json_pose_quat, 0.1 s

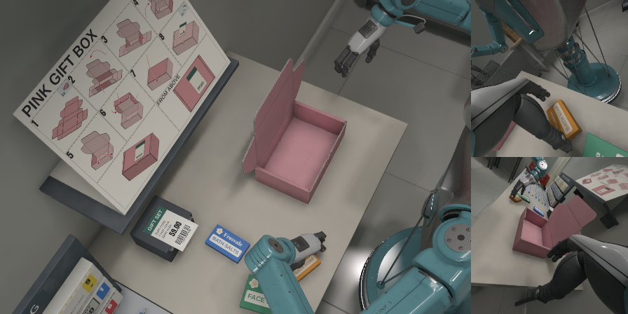R 463 -228 150, 5 8 -100, 48 87 10, 69, tips 15 5 124, 21 89 125, 4 89 125. L 362 283 46, 0 0 -100, 38 92 0, 96, tips 15 8 124, 21 -102 125, 4 -103 125. Base. Camera 218 701 1377, 28 -39 -88, -87 -49 -7
{"right": {"position": [0.463, -0.228, 0.150], "rotation": [0.016, 0.249, 0.967, 0.046], "gripper": 0.069, "thumb": [0.015, 0.005, 0.124], "index": [0.021, 0.089, 0.125], "middle": [0.004, 0.089, 0.125]}, "left": {"position": [0.362, 0.283, 0.046], "rotation": [0.003, 0.195, 0.981, -0.001], "gripper": 0.096, "thumb": [0.015, 0.008, 0.124], "index": [0.021, -0.102, 0.125], "middle": [0.004, -0.103, 0.125]}, "base": [0.000, 0.000, 0.000]}

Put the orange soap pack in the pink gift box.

{"right": {"gripper": 0.070, "thumb": [0.015, 0.004, 0.124], "middle": [0.004, 0.090, 0.125]}, "left": {"position": [0.362, 0.283, 0.025], "rotation": [0.004, 0.194, 0.981, 0.000], "gripper": 0.088, "thumb": [0.015, 0.003, 0.124], "index": [0.021, -0.098, 0.125], "middle": [0.004, -0.098, 0.125]}}
